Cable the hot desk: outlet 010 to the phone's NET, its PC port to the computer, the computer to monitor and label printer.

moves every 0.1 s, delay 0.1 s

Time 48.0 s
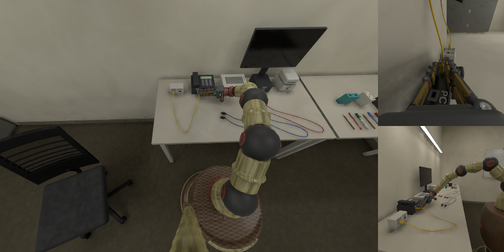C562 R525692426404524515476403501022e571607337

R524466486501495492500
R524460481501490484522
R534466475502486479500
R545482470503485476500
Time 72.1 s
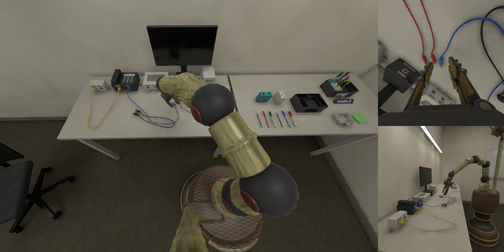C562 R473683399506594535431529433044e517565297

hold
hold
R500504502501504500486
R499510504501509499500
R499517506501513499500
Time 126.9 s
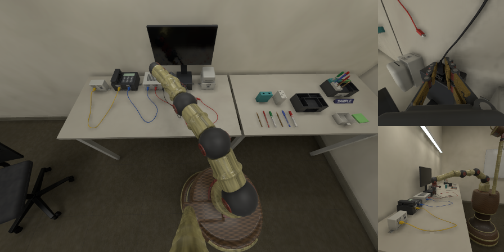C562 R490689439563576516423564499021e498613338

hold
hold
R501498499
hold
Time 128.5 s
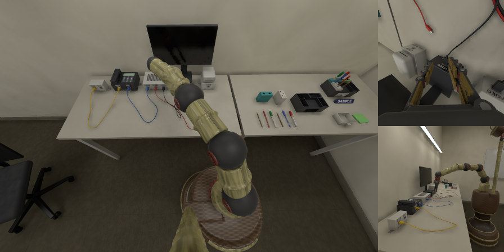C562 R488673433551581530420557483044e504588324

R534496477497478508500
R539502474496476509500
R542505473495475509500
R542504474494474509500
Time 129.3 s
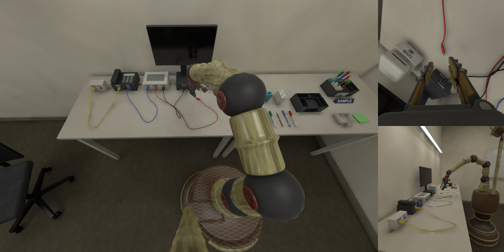C562 R516675415506592539439534429044e535558299

R517515494496488502500
R508514500498494501500
R502508501499497500500
hold
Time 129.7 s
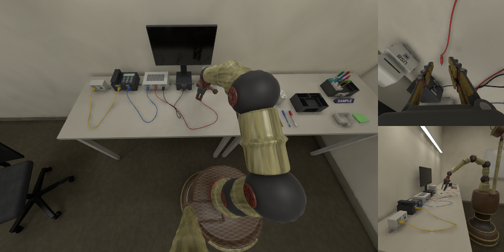C562 R523681412495594534452528417044e540558300

hold
hold
R500500500500501500483
R499506502501505500500
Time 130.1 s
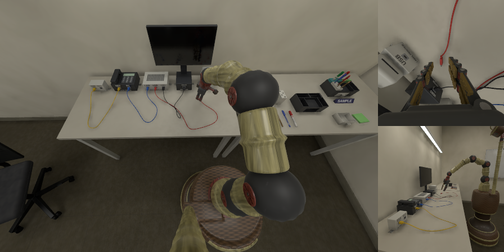C562 R524681412495594534453528416044e540558301

R497512503501509499500
R497518505502512499500
R497520507502513499500
R499520505501509499500
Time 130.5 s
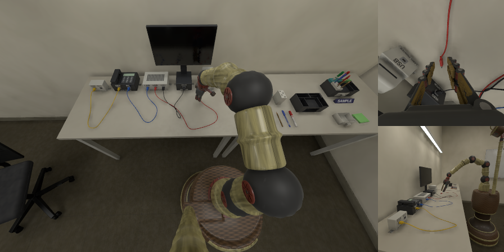C562 R522686413500594535444529422033e538561304

R500514505501505499500
R502509503
R502504502501500500495
R502501501
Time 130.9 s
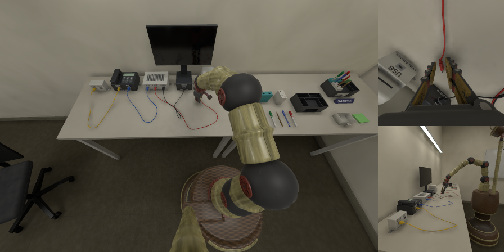C562 R522693415504593536438531428027e536565307

R502500501
hold
hold
hold
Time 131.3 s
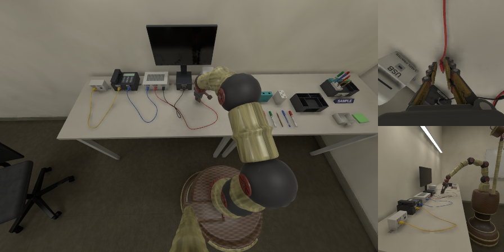C562 R522694416504593536438531428022e536566308

R501499499500500500478
hold
hold
hold
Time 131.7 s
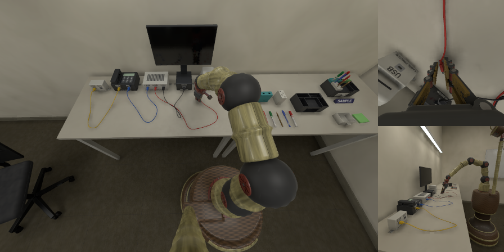C562 R523694416504593536438531427013e536566308

hold
hold
hold
hold
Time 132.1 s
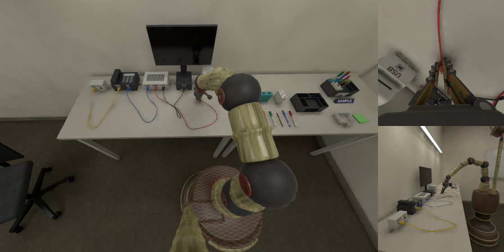C562 R523694416504593536438531428008e536566308

hold
hold
R501490499
R502482499499501501500
R503477499496504504500
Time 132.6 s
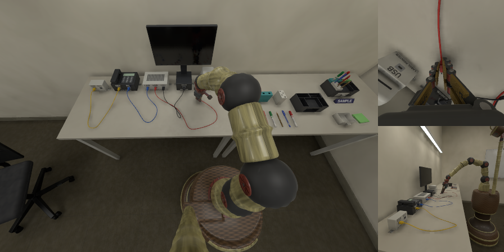C562 R523694416504593536438531427008e536565308

R505479499491507507500
R508482500486510512500
R511485500483512516500
R514490500482513518500
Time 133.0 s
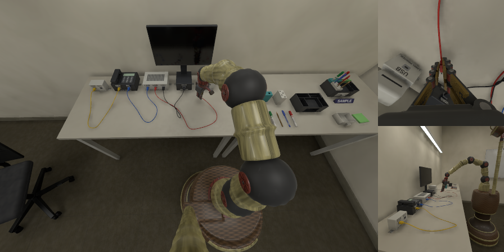C562 R524685416499597526430518431008e539563310

R516493499482514519500
R517496499483514521500
R518498500484514522500
R518500500485513522500
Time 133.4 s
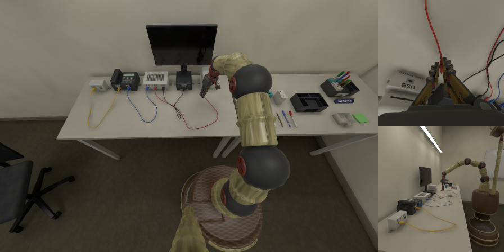C562 R530683416476597504418482446008e548567319

R518502501486513523500
R518503501488513524500
R518503502489514525500
R517503502490514525500
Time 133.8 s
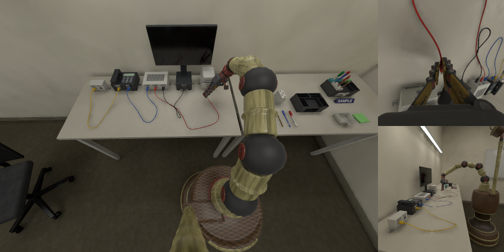C562 R536684416447585494421448468008e560576328

R517504503491513525500
R515505505493513526500
R513506507495513527500
R509507510496513527500
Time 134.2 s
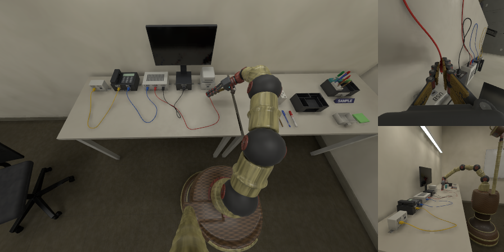C562 R542686418421561496440421489008e573589333

R505508512497513526500
R501508513499512524500
R500506512500510520500
R498503514501506513500
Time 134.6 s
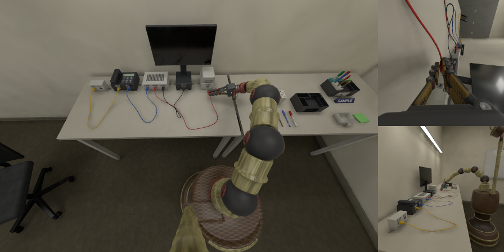C562 R545689423405530510470405501008e581604337

R498501515
R498500510500501501500
hold
hold
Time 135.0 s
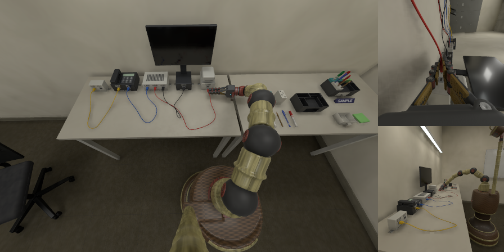C562 R545690429403519515481402501008e583613340

hold
R499499499
hold
hold
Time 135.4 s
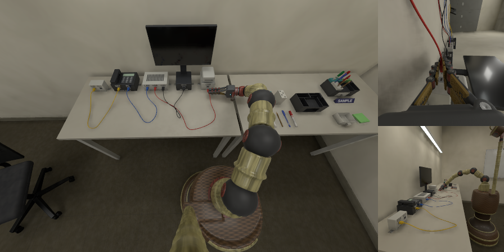C562 R545690429403519515481402502008e583612340

R498498499
R497498499
hold
hold
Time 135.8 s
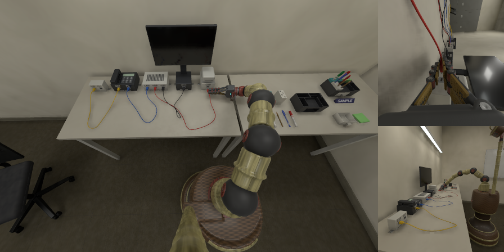C562 R544690429403519515481402502008e583612340

hold
R501499503
R502500506500501500500
R502500509
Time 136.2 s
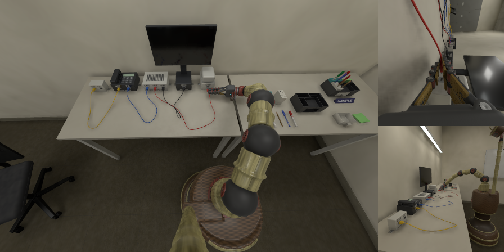C562 R545691430403519515481402502008e583613340

R502499509501502499500
R501499509
R500498508
R499498506
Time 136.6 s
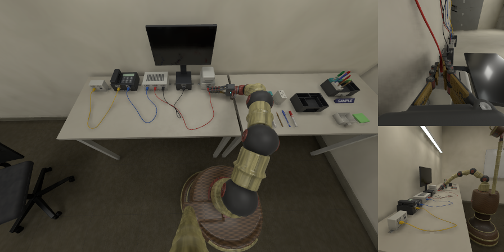C562 R546691434403519517481402501008e583615341

R499498504
R499498503
R498499503
R498499503
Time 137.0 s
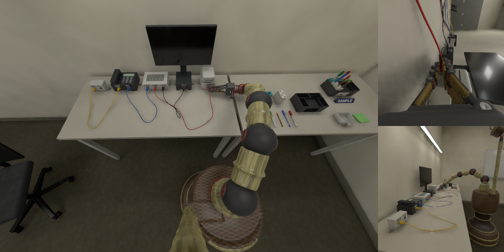C562 R546691436403519517481402501008e583617342

hold
hold
R498499504500502500500
R497499507
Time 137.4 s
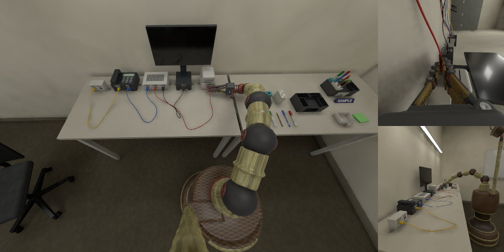C562 R545691436403519516481402501008e583618343

R496499510500503500500
R496499514500504499500
R495499516
R495499516500504499500
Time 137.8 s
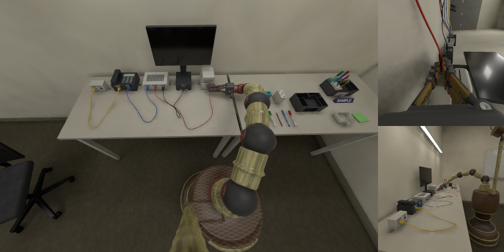C561 R545691439403518517482402502008e582620345

hold
hold
R495499509
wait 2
R496499506500502499500
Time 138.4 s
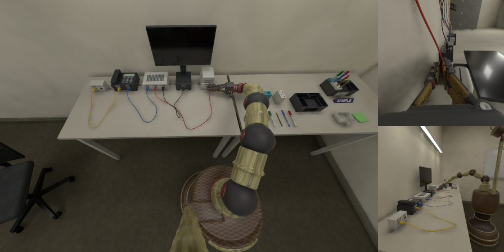C561 R545691440403518517482402502008e582621346

R497499503500500499500
R498499501
R499499498500501499510
R499499498500501499509
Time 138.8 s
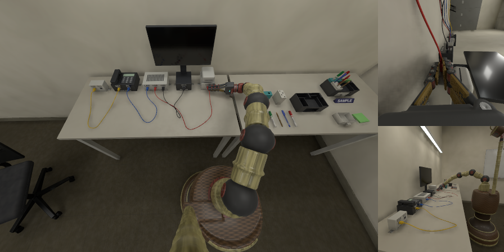C562 R545691439403518516482402501008e582621345

hold
hold
hold
hold
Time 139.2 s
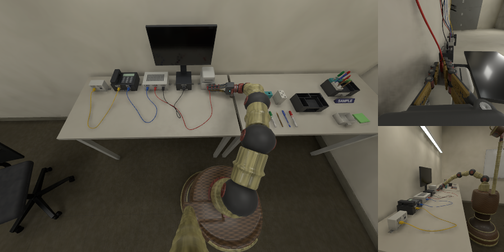C562 R545691438403519517481402502014e583620343

hold
hold
hold
hold
hold
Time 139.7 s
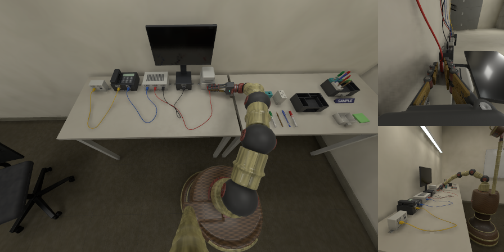C562 R545691438403519517481402502017e583619343

hold
hold
R499497498
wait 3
R509491496
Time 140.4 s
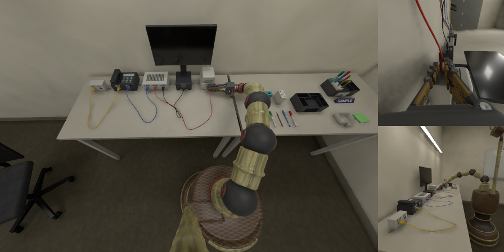C562 R545691438403519517481402502017e583619343

R518480492500500499540
R520465485500500492540
R513455477499500485540
R507451467499500481540
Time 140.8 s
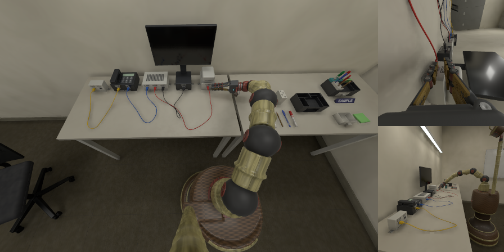C562 R551683433405525517475403502018e584611339

R503457456498500479540
R502461449497499478540
R502461445497499477534
R502464448497499478500
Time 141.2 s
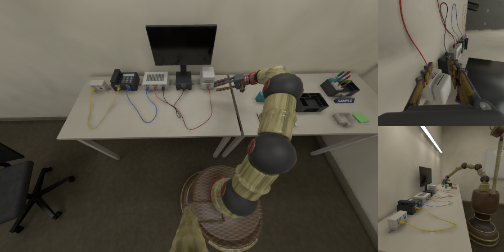C562 R554666417415551517449414505049e579579324

R501469453497499481500
R500477465498499485500
R500484475498499489500
R500490486
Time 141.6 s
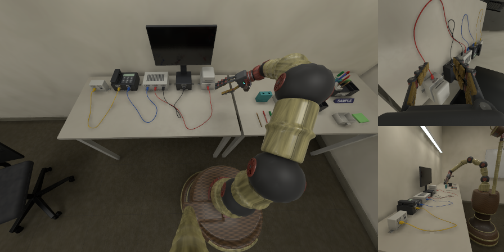C562 R554655401430570516430429506070e571556305

R500494493499499498500
hold
hold
hold
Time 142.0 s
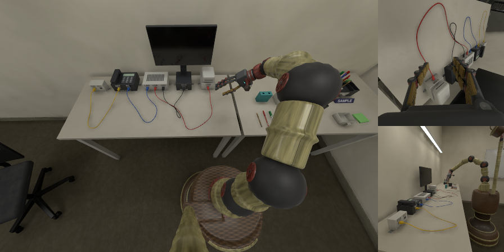C562 R555653398432572515428431507070e568553301

hold
hold
hold
hold
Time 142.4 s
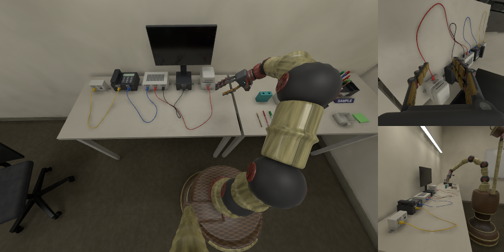C562 R554653398432572515428431507070e568553301

hold
hold
hold
hold
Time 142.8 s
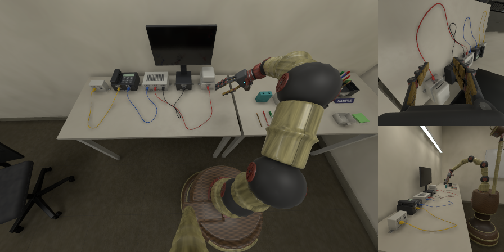C562 R554653398432572514428431507070e568553301

done
